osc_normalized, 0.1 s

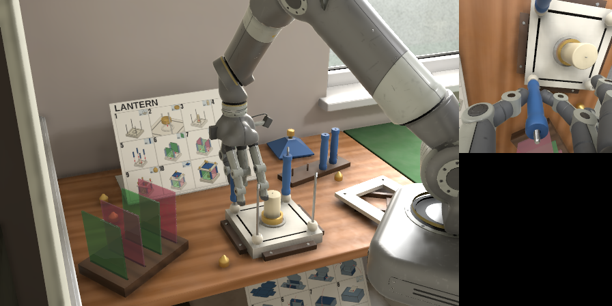R 563 -162 124, -4 4 -100, -78 62 6, 14, tips 0 -21 175, 30 95 176, 0 16 178, -30 94 176. Base. Camera 22 922 793, 41 -80 -44, -89 -45 -1

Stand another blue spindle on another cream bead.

[-0.001, 0.003, -0.017, 0.000, 0.000, 0.000, 1.00, 0.000, 0.000, 0.000, 0.000, 0.000, 0.000, 0.000, 0.000, 0.000, 0.000, 0.000, 0.000, 0.000, 0.000, 0.000]
